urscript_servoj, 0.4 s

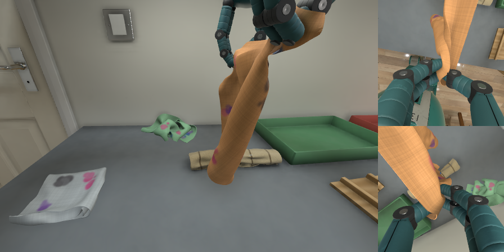R joints 110 43 -91 70 117 -84 -17, 539 -96 275, -5 10 -99, 44 90 7, 0, tips 0 -4 146, 12 5 148, -12 4 148. L joints 126 27 -87 90 -61 80 4, 365 -94 311, 0 0 -100, 17 -99 1, 0, tips 0 4 143, 12 -2 146, -12 -6 146. Torso joints 484. Base. Head 0 26. Camera 202 -2 291, 90 0 -44, 0 -100 0
servoj([1.9275, 0.7589, -1.5843, 1.2240, 2.0350, -1.4661, -0.3006]) # right
rq_move(255) # right
set_thumb([0.000, -0.004, 0.146]) # right
set_index([0.012, 0.005, 0.148]) # right
set_middle([-0.012, 0.004, 0.148]) # right
servoj([2.1923, 0.4739, -1.5166, 1.5640, -1.0569, 1.4001, 0.0744]) # left
rq_move(255) # left
set_thumb([0.000, 0.004, 0.143]) # left
set_index([0.012, -0.002, 0.146]) # left
set_middle([-0.012, -0.006, 0.146]) # left
set_torso([0.484])
set_base([0.000, 0.000, 0.0000])
set_head([0.0002, 0.4535])

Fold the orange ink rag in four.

servoj([1.9100, 0.7474, -1.5815, 1.2141, 2.0338, -1.4652, -0.3034]) # right
set_thumb([0.000, 0.020, 0.132]) # right
set_index([0.012, -0.015, 0.138]) # right
set_middle([-0.012, -0.016, 0.138]) # right
servoj([2.1817, 0.4739, -1.5273, 1.5639, -1.0516, 1.3923, 0.0738]) # left
set_thumb([0.000, -0.011, 0.135]) # left
set_index([0.012, 0.010, 0.139]) # left
set_middle([-0.012, 0.009, 0.139]) # left
set_torso([0.487])
set_base([0.000, 0.000, 0.0009])
set_head([0.0002, 0.4549])
